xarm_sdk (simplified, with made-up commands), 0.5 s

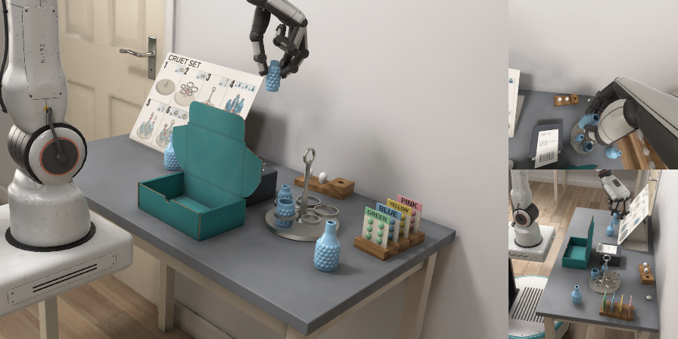R 572 -111 1139, -2 2 -100, 83 -56 -3, 22, tips 21 43 177, 34 85 178, 9 87 178, -14 61 79, -31 59 72. Base. Camera -476 -986 1388, 71 62 -35, 68 -73 8
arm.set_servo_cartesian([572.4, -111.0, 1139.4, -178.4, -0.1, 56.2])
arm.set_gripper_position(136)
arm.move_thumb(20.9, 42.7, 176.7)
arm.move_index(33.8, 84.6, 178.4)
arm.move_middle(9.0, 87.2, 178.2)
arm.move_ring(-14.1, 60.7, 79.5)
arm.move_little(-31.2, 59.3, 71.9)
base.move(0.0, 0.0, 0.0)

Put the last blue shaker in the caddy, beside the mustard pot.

arm.set_servo_cartesian([630.2, -237.8, 1119.1, -180.0, -0.2, 76.8])
arm.set_gripper_position(43)
arm.move_thumb(21.9, 53.9, 174.0)
arm.move_index(32.7, 78.9, 176.7)
arm.move_middle(8.8, 82.9, 176.6)
arm.move_ring(-14.2, 60.7, 79.5)
arm.move_little(-30.5, 59.0, 72.3)
base.move(0.1, 0.0, 0.0)
